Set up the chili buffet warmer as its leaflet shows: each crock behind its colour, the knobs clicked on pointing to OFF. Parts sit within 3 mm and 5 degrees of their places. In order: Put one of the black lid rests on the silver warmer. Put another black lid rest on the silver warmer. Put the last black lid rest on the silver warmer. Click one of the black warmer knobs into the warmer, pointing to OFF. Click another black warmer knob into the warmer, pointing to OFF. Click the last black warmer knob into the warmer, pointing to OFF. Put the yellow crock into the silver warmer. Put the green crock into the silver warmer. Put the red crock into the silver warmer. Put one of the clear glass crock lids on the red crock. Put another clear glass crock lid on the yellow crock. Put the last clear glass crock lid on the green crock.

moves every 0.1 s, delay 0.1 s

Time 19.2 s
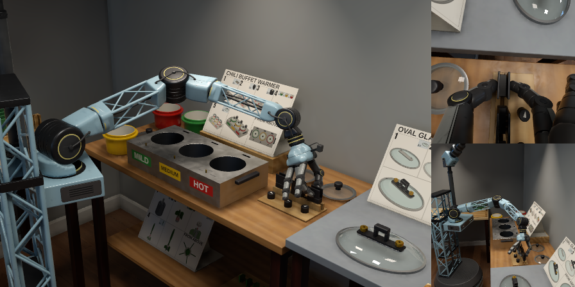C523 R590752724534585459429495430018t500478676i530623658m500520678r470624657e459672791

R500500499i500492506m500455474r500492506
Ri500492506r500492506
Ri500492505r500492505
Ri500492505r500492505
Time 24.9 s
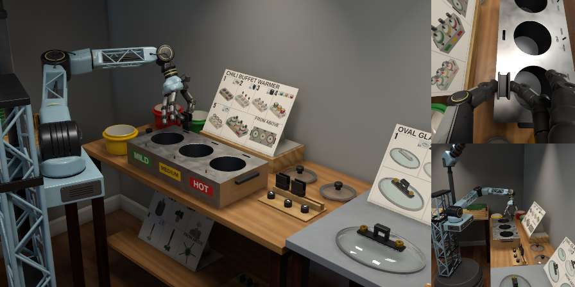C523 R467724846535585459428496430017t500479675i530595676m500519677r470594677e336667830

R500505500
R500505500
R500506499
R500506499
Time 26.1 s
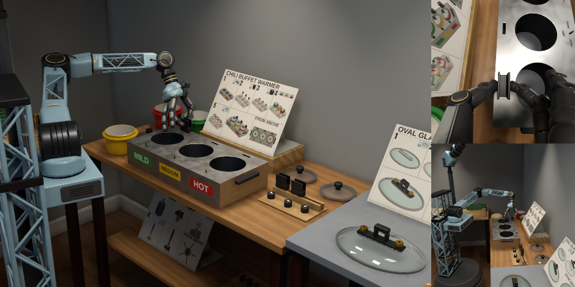C523 R466732846534585459428496430017t500479675i530595676m500519677r470594677e335670831

R500506500
R500506500
R500499500 B500500500
hold
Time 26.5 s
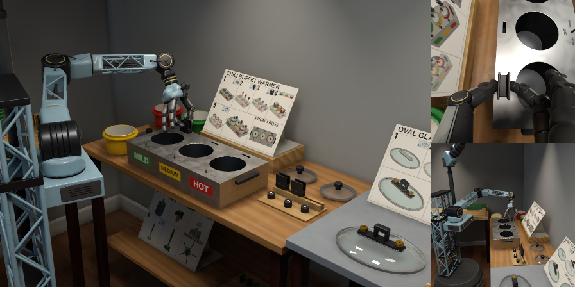C523 R466733846535585459428496430016t500479675i530595676m500519677r470594677e335671831

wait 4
Rt500521491m500467484
R500499500t500506498m500489497
Rt500499500m500500501
Rm500501500
Rt500500499
Rt500500499m500500499
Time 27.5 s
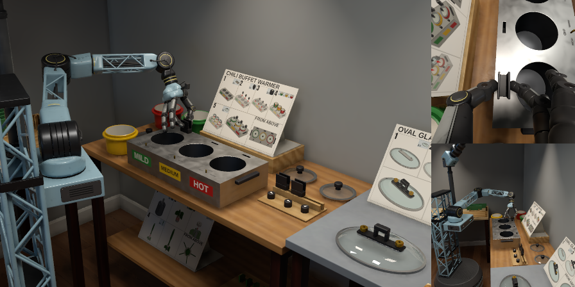C523 R466732847534585459428496430021t500477675i530595676m500522678r470594677e335670831

Rt500497499m500502499
R500496500t500492500i500511494m500507499r500511494
R500489500t500488501i500517491m500511500r500517491
R502478498t500492501i500523486m500508500r500520488
R504468496i500516489m500504501r500516489
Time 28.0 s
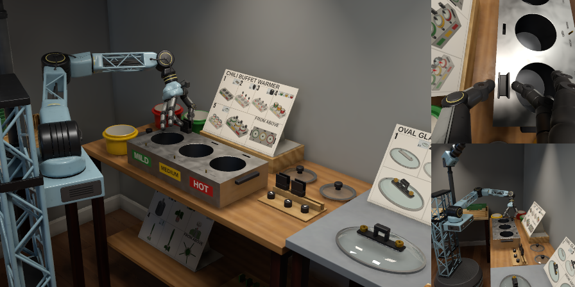C523 R466730847534585459428496430037t500469675i530608670m500530678r470607670e335669831

R513469487i500510492r500514490
R526480474i500505496r500510492
R537493463e524493503
R541501459
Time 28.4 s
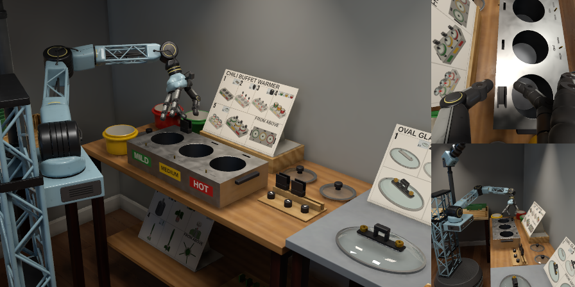C523 R473719840534585459428496430041t500467675i530619662m500532678r470623659e339662830

R540505459i500505496
R541506459i500504496r500501499
R541506458
R541506459e534498502
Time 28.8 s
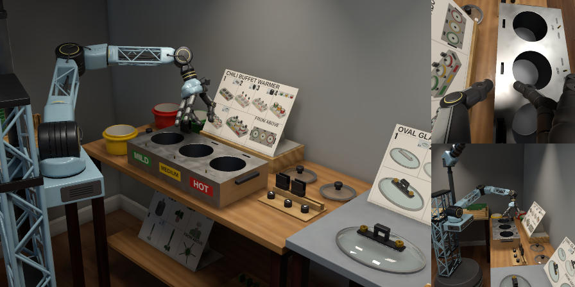C523 R490721823534585459428495430041t500467675i530623658m500532678r470624657e351660831

R540506459e535498501
R541506460e537498500
R541506460e539496498
R541506459e540497497
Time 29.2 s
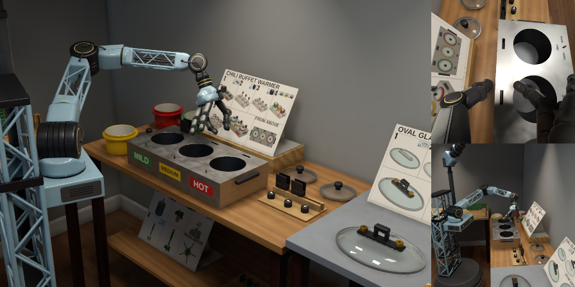C523 R507724807534585459428495430041t500467675i530624657m500532678r470625657e366658831

R540506459e541496495
R540505459500501499500e542498494
R540505460e543498492
R541506460e543499491
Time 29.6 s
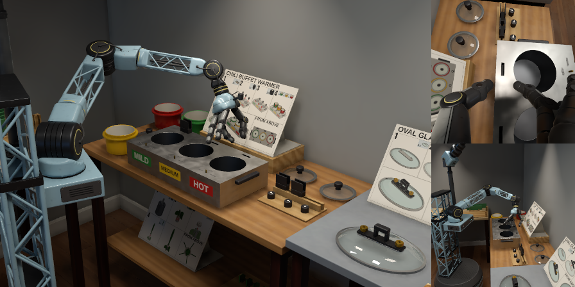C523 R523726790533585459428495431041t500467675i530625657m500532678r470625657e383657829

R541506460e544499489
R540505459e544499487
R540506460e544500485
R540506460e545501483
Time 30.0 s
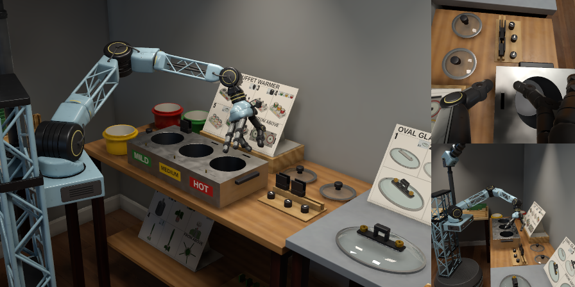C523 R540729774533585459428495431041t500467675i530625657m500532678r470625657e402656825

R541505460e545502481
R541505459e545502479
R541505459e544504478
R541506460
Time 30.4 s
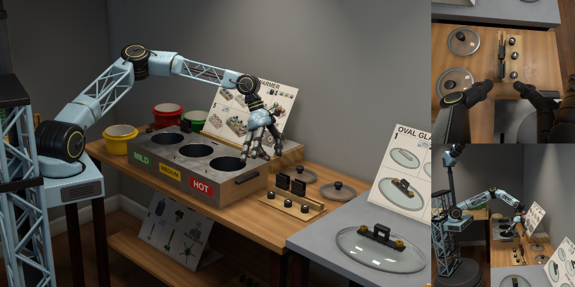C523 R556731757533585459427495431041t500467675i530625657m500532678r470625657e421657817

R538508463
R533510468
R524512476
R514513487
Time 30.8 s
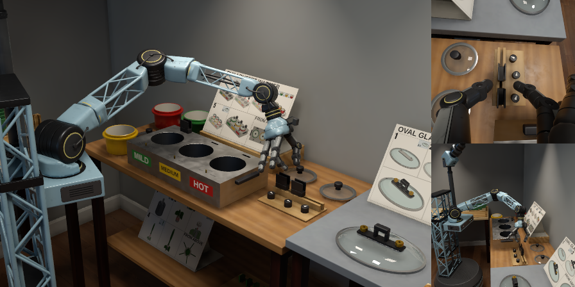C523 R571735743533585459428495431041t500467675i530625657m500532678r470625657e438660807

R507510495
hold
R500502500
R499500500
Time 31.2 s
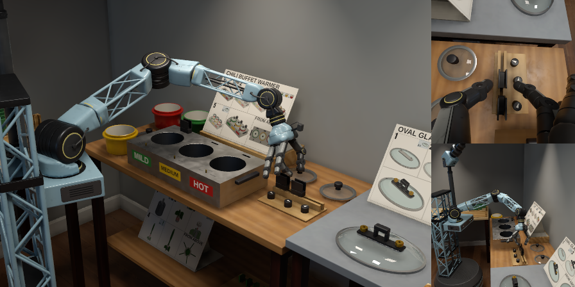C523 R574738740534585459428495431041t500467675i530625657m500532678r470625657e442662804

hold
R501501499t500501501m500498500
R505508495t500501500m500496499
R509515490500499500500t500509498i500496504m500485496r500496504
R509521490t500502500i500501500m500498500r500501500e512513495
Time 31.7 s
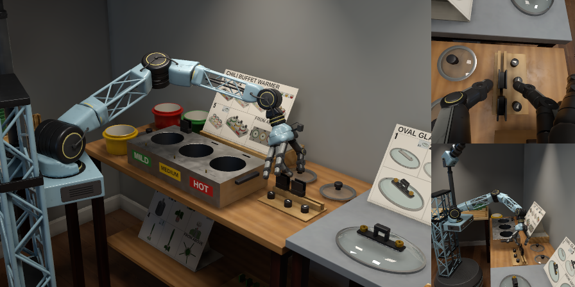C523 R574739740534585459428495431040t500467676i530625657m500530678r470625657e443662804

R506520493t500507499i500498502m500492498r500498502
R502519498t500498501i500501499m500505502r500501499
R501517499m500504501r500501499
R500514499i500503497
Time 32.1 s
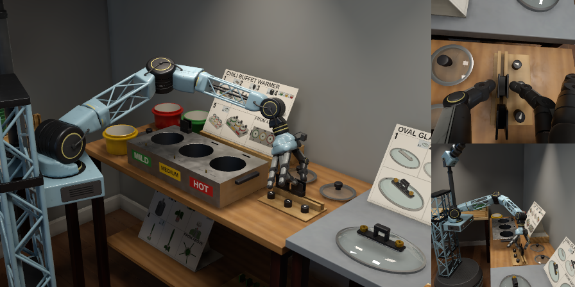C523 R577747737534585459428495430027t500473675i530622659m500523677r470623659e446667803

R500509500
R500504500i500503497
Rr500502498
Ri500504496
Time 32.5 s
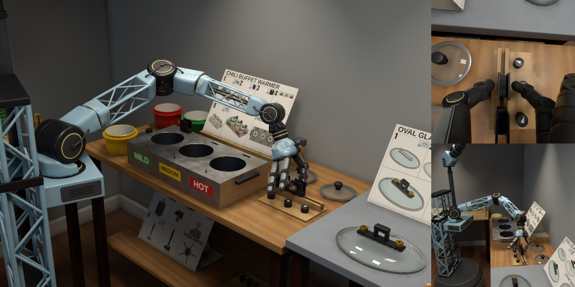C523 R577752737534585459428495430034t500470676i530622660m500528678r470623659e447669803

hold
Rr500503497
Rt500503500i500503497m500497500r500502498
Rt500505500m500496500
Rm500496500
Rt500505500i500503497m500496500r500503497
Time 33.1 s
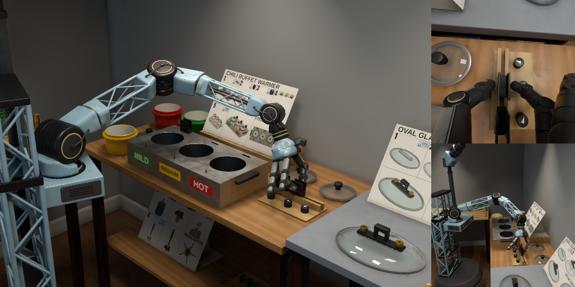C523 R577752737534585459428495430029t500473676i530622660m500525678r470621660e447669803

Rt500505500m500496500
Rt500505500m500496500
Rt500505500m500496500
Rt500505498i500503497m500492497r500503497
Rt500516493i500500499m500474488r500500499
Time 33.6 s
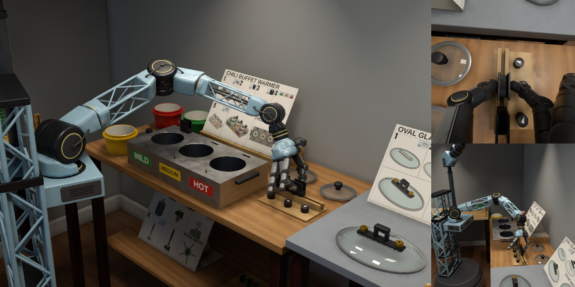C523 R577752737534585459428495430021t500478676i530621661m500522678r470621660e447669803

Rt500527487i500497503m500459477r500497503
Rt500529485i500494504m500456474r500494505
Rt500529485i500494504m500456475r500494505
Ri500493505r500493505
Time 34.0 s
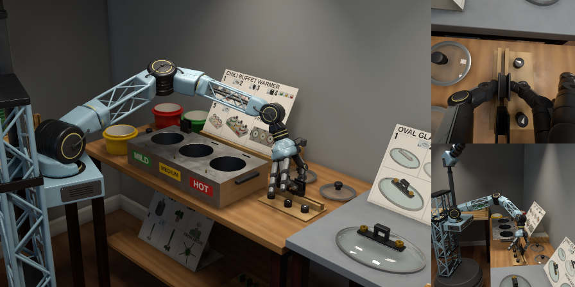C523 R577752737534585459428495430017t500480675i530614665m500520677r470616665e447669803

Rt500528486i500492505
Ri500492505r500496503
R500499500i500493504r500495503
R500492500i500493504r500496502
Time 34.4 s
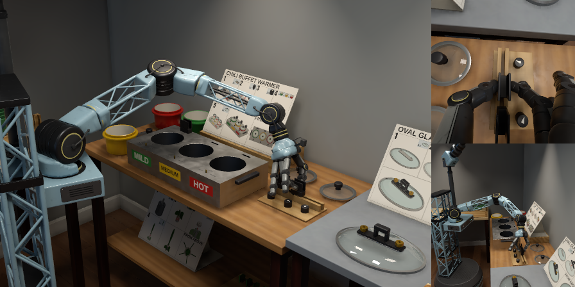C523 R577752737534585459428495430017t500480675i530606671m500520677r470610669e447669803

R500483500
R499470500i500495502r500497502
R498460501r500495503e493482499
R493453506i500497501e487478502
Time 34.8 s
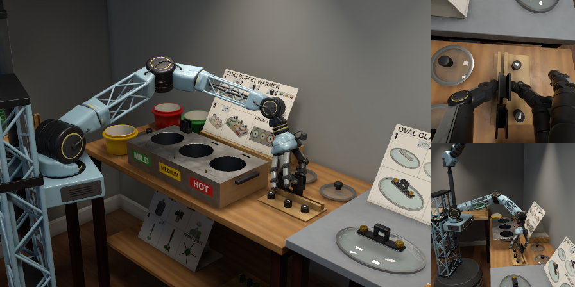C523 R577743737534585459428496430017t500480675i530599675m500520677r470605672e446665802

R486452514i500496501r500498501e480477507
R475462526r500499500e471480515
R465475534e461486523
R459486540r500498501e456491527
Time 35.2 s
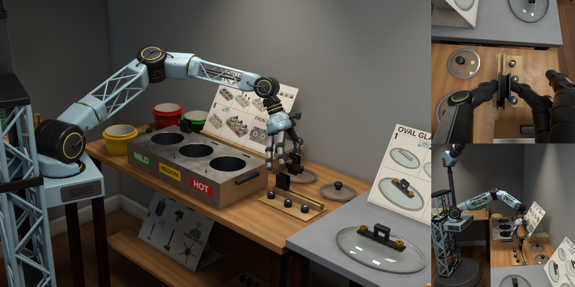C523 R570726744534585460429496430017t500480675i530594676m500520677r470601674e438656805

R458489541r500497501e455493526
R458492541e454496525
R458494541499500501500e454498523
R457496542r500497501e453499521
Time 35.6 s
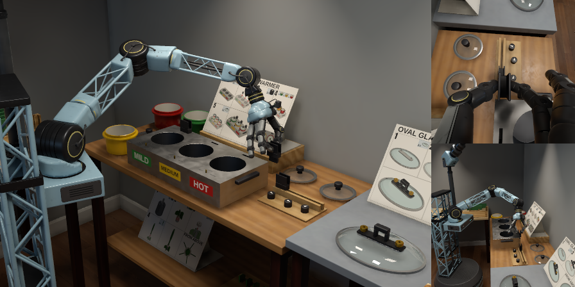C523 R553722760535585460429496430017t500480675i530594676m500520677r470597675e420652815

R457498542500500501500e453501519
R458499542e454503518
R458500542e454504516
R457500542e454505514
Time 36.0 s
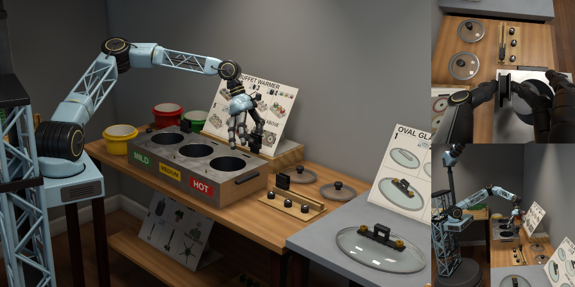C523 R536720777535585460429496430017t500480675i530594676m500520677r470595676e400652823

R457500542e454506512
R458499542e455505510
R458499542e457507509
R458500542e457508507
